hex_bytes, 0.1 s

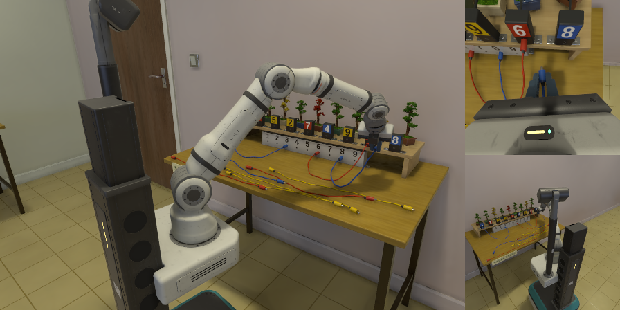R 527 430 1136, 31 82 48, 84 0 -54, 13. Base. Camera 568, -1 36 93, 100 4 0

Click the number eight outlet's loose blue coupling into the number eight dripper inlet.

85389886A7AD7FF87CFFF800800800
